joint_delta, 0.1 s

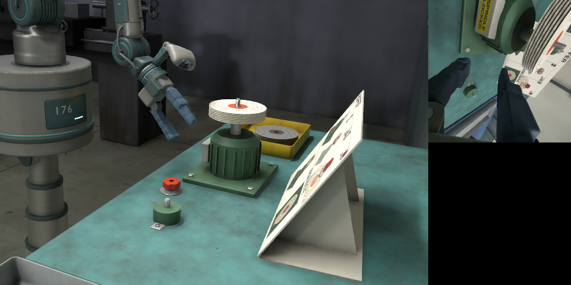R joints -4 41 130 -3 -43 83, 614 51 160, 77 9 -63, 60 21 77, 55. Torso joints 338. Camera 1328 -778 489, -57 75 -33, 78 62 5

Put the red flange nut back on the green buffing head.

R522496386512796463500
